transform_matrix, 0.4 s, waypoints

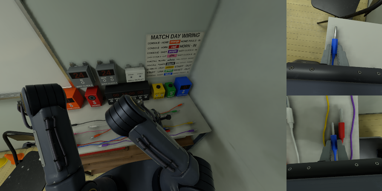R 364 -202 18, 1 -43 -90, -100 -3 0, 14. L 324 512 18, -2 42 -91, 100 5 0, 13. Base. Camera 52 -11 725, 68 -11 -72, -16 -99 0
right matrix: 0.032 -0.999 0.015 0.364 -0.903 -0.035 -0.429 -0.202 0.429 0.000 -0.903 0.018; gripper: 0.014
left matrix: -0.044 0.999 -0.020 0.324 0.909 0.048 0.415 0.512 0.416 0.000 -0.910 0.018; gripper: 0.013
base: 0.000 0.000 0.000

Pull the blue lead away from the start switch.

right matrix: 0.033 -0.999 0.017 0.364 -0.904 -0.037 -0.426 -0.202 0.426 -0.002 -0.905 0.017; gripper: 0.000
left matrix: -0.044 0.999 -0.019 0.324 0.909 0.048 0.414 0.511 0.415 0.001 -0.910 0.017; gripper: 0.000
